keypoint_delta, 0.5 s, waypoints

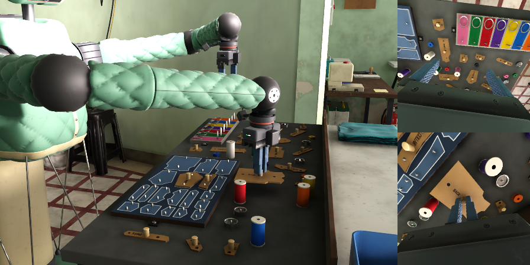R 164 388 1027, 0 100 0, 70 0 71, 11. L 105 222 1475, 0 100 0, 41 0 91, 110. Camera 1250, 0 27 96, 100 1 0

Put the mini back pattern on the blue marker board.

R439456551504500515498500484 L500500500
